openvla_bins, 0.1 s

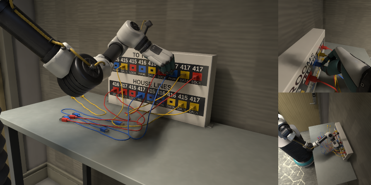R 121 -83 915, 34 69 64, 80 15 -58, 0, tips 15 38 124, 16 55 126, 6 44 71, -10 41 62, -22 40 56. Base. Camera 1219, 3 -97 -26

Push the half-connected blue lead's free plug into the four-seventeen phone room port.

128 125 127 128 128 128 38 128 126 128 128 130 128 128 128 128 128 128 128 128 128 128 128 128 128
